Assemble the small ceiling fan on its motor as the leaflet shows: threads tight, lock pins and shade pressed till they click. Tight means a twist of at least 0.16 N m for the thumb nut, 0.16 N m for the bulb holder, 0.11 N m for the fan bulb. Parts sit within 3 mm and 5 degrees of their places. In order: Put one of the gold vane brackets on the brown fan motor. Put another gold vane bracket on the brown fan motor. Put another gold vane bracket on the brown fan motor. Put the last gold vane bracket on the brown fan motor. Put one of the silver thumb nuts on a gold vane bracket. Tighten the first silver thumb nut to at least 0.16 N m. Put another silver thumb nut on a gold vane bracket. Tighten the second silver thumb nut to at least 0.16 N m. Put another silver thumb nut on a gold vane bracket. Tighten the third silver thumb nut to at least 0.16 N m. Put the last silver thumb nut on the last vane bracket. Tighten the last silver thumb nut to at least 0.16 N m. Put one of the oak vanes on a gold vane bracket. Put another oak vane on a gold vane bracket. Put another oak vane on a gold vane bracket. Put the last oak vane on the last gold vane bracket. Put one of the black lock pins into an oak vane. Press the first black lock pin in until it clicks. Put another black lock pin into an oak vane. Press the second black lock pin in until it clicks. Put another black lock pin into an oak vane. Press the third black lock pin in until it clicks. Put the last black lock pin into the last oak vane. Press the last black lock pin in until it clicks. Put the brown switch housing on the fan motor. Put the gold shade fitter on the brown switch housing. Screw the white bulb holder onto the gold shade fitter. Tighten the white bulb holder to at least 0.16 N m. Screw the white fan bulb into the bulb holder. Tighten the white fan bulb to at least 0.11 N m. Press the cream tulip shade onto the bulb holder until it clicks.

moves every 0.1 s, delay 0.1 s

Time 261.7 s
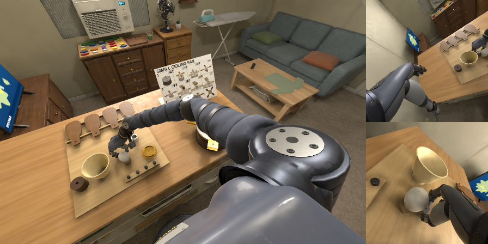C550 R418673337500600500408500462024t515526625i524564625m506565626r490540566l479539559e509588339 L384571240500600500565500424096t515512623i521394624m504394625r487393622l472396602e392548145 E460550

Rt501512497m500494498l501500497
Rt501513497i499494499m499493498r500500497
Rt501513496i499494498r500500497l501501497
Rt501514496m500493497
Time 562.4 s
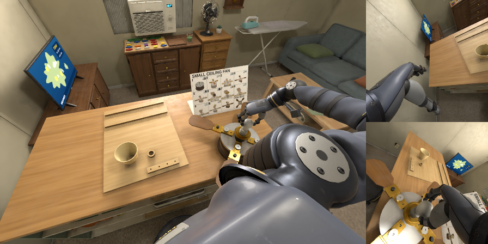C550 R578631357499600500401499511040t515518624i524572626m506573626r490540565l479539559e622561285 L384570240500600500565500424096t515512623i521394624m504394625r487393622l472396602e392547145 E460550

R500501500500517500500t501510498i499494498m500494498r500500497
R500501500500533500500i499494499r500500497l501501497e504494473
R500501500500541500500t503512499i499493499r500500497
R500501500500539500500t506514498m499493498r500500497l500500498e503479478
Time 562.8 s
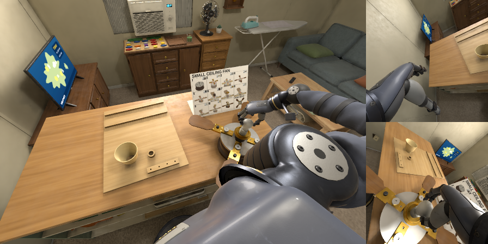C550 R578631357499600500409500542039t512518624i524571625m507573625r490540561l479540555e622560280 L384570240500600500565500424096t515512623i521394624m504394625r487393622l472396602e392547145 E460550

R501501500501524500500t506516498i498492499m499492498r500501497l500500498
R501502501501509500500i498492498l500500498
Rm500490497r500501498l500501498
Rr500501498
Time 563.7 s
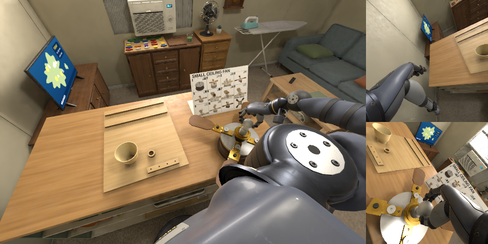C550 R578631357500600501425499567040t514518624i525571625m506575625r490541558l478540552e623554274 L384570240500600500565500424096t515512623i521394624m504394625r487393622l472396602e392547145 E460550

Rt500496500i500504500m500504500
Rt500494500i499509500m500506500r500499503l500500503
Rt501496500i499509500m500504500r500499504
Rt501498500i499505500l501499503
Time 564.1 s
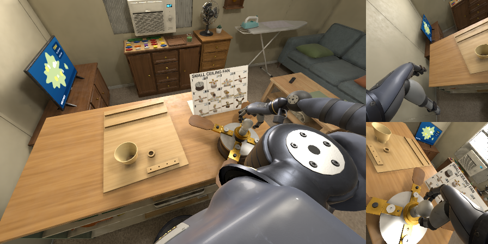C550 R578631357500600501426499567052t514513624i524579625m506580625r490540560l478539554e623554274 L384570240500600500565500424096t515512623i521394624m504394625r487393622l472396602e392547145 E460550

Rt501500500r500500502l501499503
Ri500499500r500500502
Rr500500502
Rr500500502l500500501
Rr500500502l500500501
hold
R500501500500497500500l500501501
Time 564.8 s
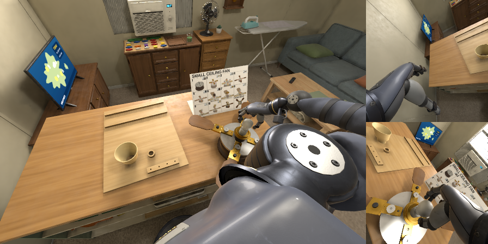C550 R578631357500600501426499567054t515512624i524581625m506581625r490540565l479538558e623554274 L384570240500600500565500424096t515512623i521394624m504394625r487393622l472396602e392547145 E460550

R500501500499483500500
R501502500499467500500e498521516
R501502500499460500500
R500501501500462500500t500504500i500496500m500496500
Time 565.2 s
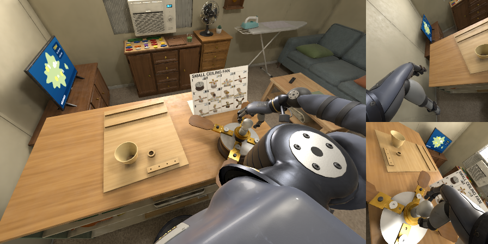C550 R578631357500600500411500546054t515512624i524581625m506581625r490540566l479539559e623559278 L384570240500600500565500424096t515512623i521394624m504394625r487393622l472396602e392547145 E460550

R500501501500476500500t500505500i500495500m500495500e497505519
R500501500500491500500t500505500i500495500m500495500
Rt500504500i500495500m500495500
Rt500504500i500495500m500495500
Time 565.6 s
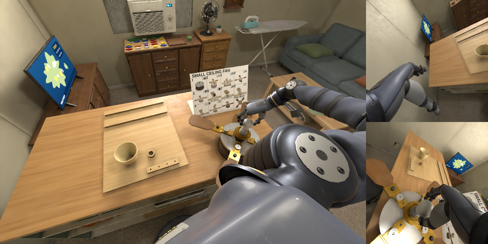C550 R578631357500600500401500511045t515516624i524577625m506577625r490540566l479539559e621561285 L384569240500600500565500424096t515512623i521394624m504394625r487393622l472396602e392547144 E460550

R500501499t500499500i500495500m500495500
Ri500495500m501500500
Rt501506499i499498499m500497499
Rt501515498i499496499m500495498r500500498l500500498
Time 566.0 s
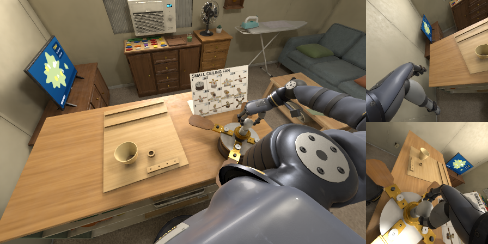C550 R578631357500600500401500511042t515516624i524572626m506574626r490540566l479539559e621561285 L384569240500600500565500424096t515512623i521394624m504394625r487393622l472396602e392547145 E460550

Rt502520496i499493498m499492497r500500497l501500497
R501501500500503500500
R500501500500517500500i499491499m500490498r500500497l501501497
R500501500500533500500t502517497r500500497e504491474
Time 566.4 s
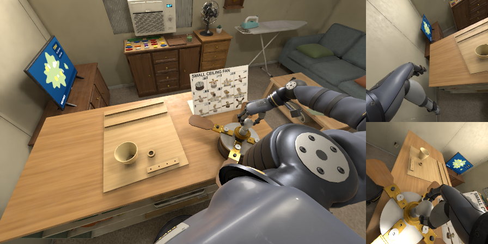C550 R578631357500600500401500512039t515519624i524572625m506574625r490540563l479539557e621561285 L384569240500600500565500424096t515512623i521394624m504394625r487393622l472396602e392547145 E460550

R500501500500541500500i498491498l500500498e504486471
R500501500500539500500t508517497r500500497l500500498
R500501500500525500500
Rt511517497m499490497r500501497l500501498
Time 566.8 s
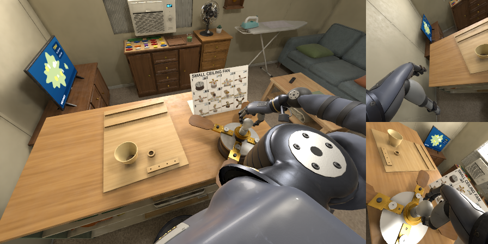C550 R578631357500600499420500561038t509520624i524571625m507574626r491540560l479540554e623555276 L384569240500600500565500424096t515512623i521394624m504394625r487393622l472396602e392547145 E460550

hold
R501502500t512517497l500501498
Rt509513498i499494499m500492498 L501501501
Rt503504500i499498500m500497500l500500501 L500501500
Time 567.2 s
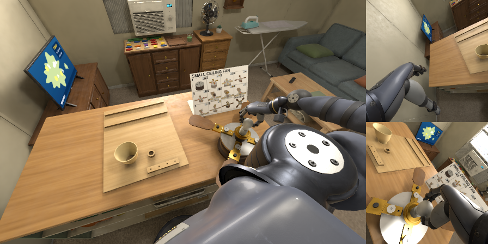C550 R578631357500600500425500566038t510519624i524571625m506573626r491541557l479541552e623553275 L384569240500600500565500424096t515512623i521394624m504394625r487393622l472396602e392547145 E460550

Rt499499500i500501500m500501500r500500501
Rt499498500i500502500m500502500
Rt500497500i500503500m500503500
Rt500496500i500504500m500504500
